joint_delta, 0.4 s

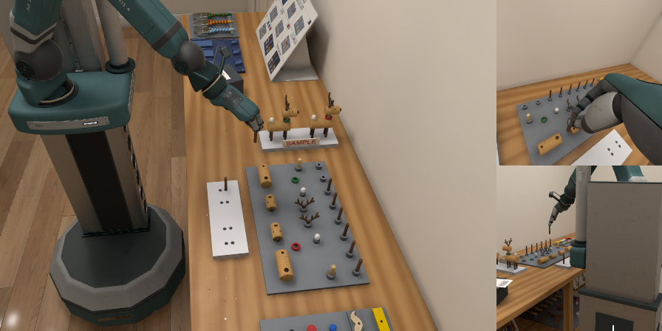R joints -65 19 117 -1 39, 267 533 1056, -25 36 -90, 82 58 1, 0, tips 15 39 125, 16 58 126, 7 44 70. Torso joints 673. Base. Camera 1053 400 1707, -70 11 -71, 13 99 2

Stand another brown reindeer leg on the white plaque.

R545500639367495500t501504499i500497499m500500500 B500500500
